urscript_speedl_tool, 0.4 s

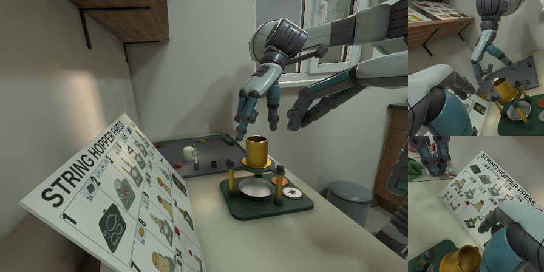R 131 139 469, -4 100 2, -83 -2 -55, 81, tips 21 -10 153, 24 125 154, 8 56 104. L 197 110 251, -27 90 35, 54 45 -71, 119, tips 21 14 152, 30 -130 154, 6 -130 154. Base. Camera 344, -2 30 95, 100 7 0

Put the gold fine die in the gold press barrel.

speedl(in_tool([-0.006, -0.001, -0.002, 0.00, 0.00, 0.02]), a=5) # right
rq_move(76) # right
set_thumb([0.000, 0.005, 0.002]) # right
set_index([0.000, 0.000, 0.000]) # right
set_middle([-0.001, -0.002, -0.015]) # right
speedl(in_tool([0.000, 0.000, 0.000, 0.00, 0.00, 0.00]), a=5) # left
rq_move(0) # left
set_thumb([0.000, 0.000, 0.000]) # left
set_index([0.000, 0.000, 0.000]) # left
set_middle([0.000, 0.000, 0.000]) # left
set_base([0.000, 0.000, 0.000])
